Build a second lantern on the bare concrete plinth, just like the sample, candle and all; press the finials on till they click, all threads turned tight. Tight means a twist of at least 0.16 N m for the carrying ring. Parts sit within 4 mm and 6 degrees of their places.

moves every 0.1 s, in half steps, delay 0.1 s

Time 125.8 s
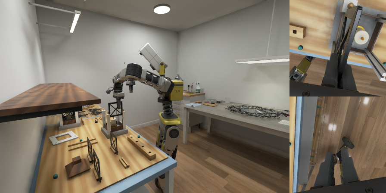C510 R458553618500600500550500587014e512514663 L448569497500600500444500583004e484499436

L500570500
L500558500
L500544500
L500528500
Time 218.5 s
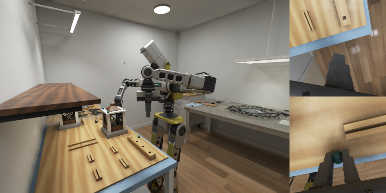C510 R432615559500600500444500583017e445525621 L504554407500600500600500507000e574515410

R505406466
R507400458
R509398454
R509398454
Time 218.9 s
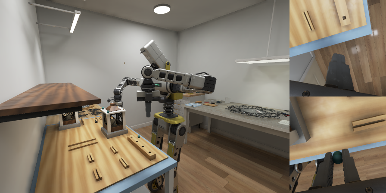C510 R434594552499600500444500583017e445521621 L504554407500600500600500507000e574514410

R508400453
R507402455e482456464
R507414458
R508430456
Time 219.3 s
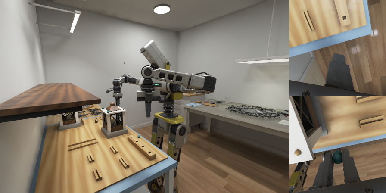C510 R435572542499600500444500583017e442514615 L504554407500600500600500507000e574515410

R508448443
R510464434
R509492449
R505516471
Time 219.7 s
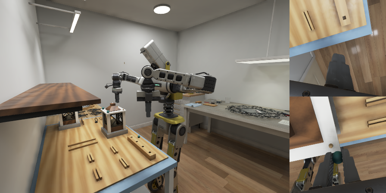C510 R437562530500600501444499583017e437507603 L504554407500600500600500507000e574515410

R500526490
R498522499
R500512500
hold
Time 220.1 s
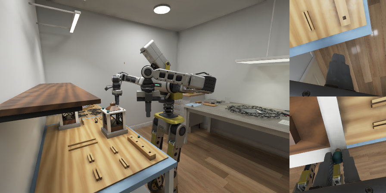C510 R438567527500600500444500583017e436507599 L504554407500600500600500507000e574515410

hold
R500508500
R502518501500502500500
R502520501
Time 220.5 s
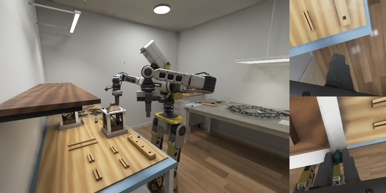C510 R438568527500600500444500583017e436508599 L504554407500600500600500507000e574515410

R500516500
R499510502
hold
R500500500
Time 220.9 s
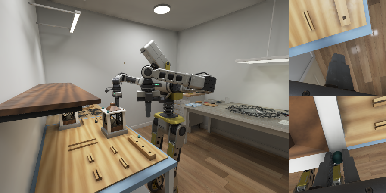C510 R438571528500600500445500583017e435509599 L504554407500600500600500507000e574515410

hold
R500500500500500500513
hold
hold
hold
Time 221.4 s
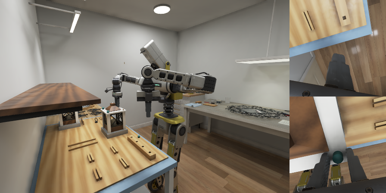C510 R438571528500600500444500583030e435509599 L504554407500600500600500507000e574515410

R500498500
R500488500
R500478500
R500478500
R500482500
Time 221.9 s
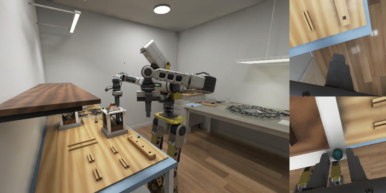C510 R438568528500600500444500583030e436509600 L504554407500600500600500507000e574515410

R500488500
hold
hold
R498500499500500500470
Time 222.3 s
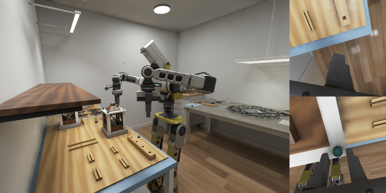C510 R438566528500600500445500583030e436508600 L504554407500600500600500507000e574515410

hold
hold
hold
R502502501
R500508500e500498500
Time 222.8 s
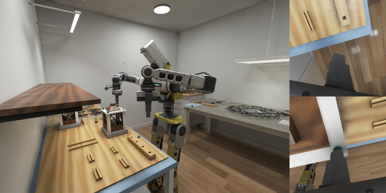C510 R438566528500600500445500583000e436508600 L504554407500600500600500507000e574515410

R500514500e500498500
R500514500
R500516500
R500522500
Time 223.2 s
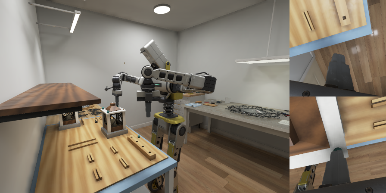C510 R438567527499600500445500583000e436507600 L504554407500600500600500507000e574514410

R502526501
hold
hold
hold
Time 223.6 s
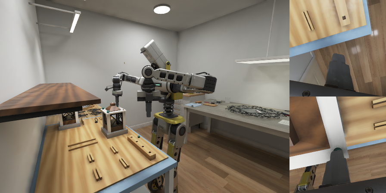C510 R438568527499600499444500583000e436508599 L504554407500600500600500507000e574514410

R500508503
R506492499502504497510
R525482477501522498508
R551476453500544500516
R571484433500560500500e492464424
